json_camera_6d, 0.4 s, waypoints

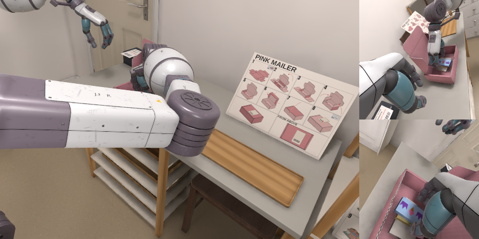R -167 -122 1089, 3 75 66, -58 -53 62, 60, tips 21 18 153, 29 98 155, 5 99 155. L -363 -341 1090, -2 80 60, -100 -5 4, 25, tips 21 -36 153, 30 -81 154, 6 -81 154. Base. Camera 641, 9 -79 -60
{"right": {"position": [-0.167, -0.122, 1.089], "rotation": [-0.814, 0.398, -0.423, -0.580, -0.526, 0.622], "gripper": 0.060, "thumb": [0.021, 0.018, 0.153], "index": [0.029, 0.098, 0.155], "middle": [0.005, 0.099, 0.155]}, "left": {"position": [-0.363, -0.341, 1.090], "rotation": [-0.066, 0.598, -0.798, -0.998, -0.053, 0.043], "gripper": 0.025, "thumb": [0.021, -0.036, 0.153], "index": [0.030, -0.081, 0.154], "middle": [0.006, -0.081, 0.154]}, "base": [0.000, 0.000, 0.000]}

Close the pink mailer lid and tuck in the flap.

{"right": {"position": [-0.155, -0.138, 1.013], "rotation": [-0.782, 0.423, -0.457, -0.623, -0.520, 0.585], "gripper": 0.092, "thumb": [0.021, 0.001, 0.153], "index": [0.030, 0.116, 0.155], "middle": [0.005, 0.116, 0.155]}, "left": {"position": [-0.364, -0.341, 1.089], "rotation": [-0.066, 0.599, -0.798, -0.998, -0.053, 0.043], "gripper": 0.025, "thumb": [0.022, -0.036, 0.153], "index": [0.030, -0.081, 0.155], "middle": [0.006, -0.081, 0.154]}, "base": [0.000, 0.000, 0.000]}
